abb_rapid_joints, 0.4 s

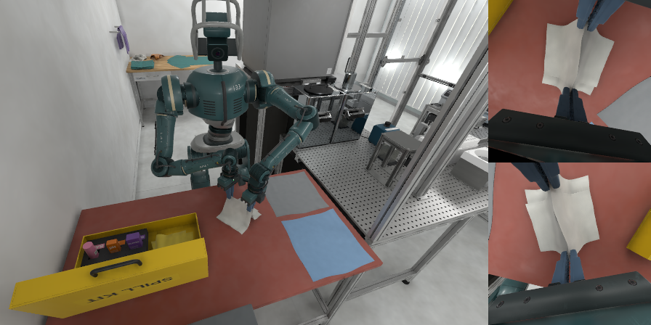R joints 36 16 -62 108 38 -109 36, 356 -30 90, 4 -1 -100, 55 -84 4, 5. L joints 88 16 -117 84 99 -59 -82, 454 35 92, -8 -10 -99, -55 84 -4, 3. Torso joints 480. Base. Camera 1078 -215 843, -76 26 -60, 30 95 4
T_ROB_R: MoveAbsJ [36.3,15.5,-62.1,107.8,38.4,-108.5,36.3], vmax, fine, tool0;
T_ROB_R: g_MoveTo 5.0;
T_ROB_L: MoveAbsJ [88.4,15.5,-117.4,83.8,98.8,-58.7,-82.3], vmax, fine, tool0;
T_ROB_L: g_MoveTo 3.4;
Set_torso [480.4];
Set_base [0.0,0.0,0.0];

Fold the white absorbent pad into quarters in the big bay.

T_ROB_R: MoveAbsJ [47.1,19.6,-67.9,112.6,48.3,-108.7,36.8], vmax, fine, tool0;
T_ROB_R: g_MoveTo 6.8;
T_ROB_L: MoveAbsJ [94.0,18.4,-116.6,91.7,98.0,-58.2,-70.7], vmax, fine, tool0;
T_ROB_L: g_MoveTo 0.0;
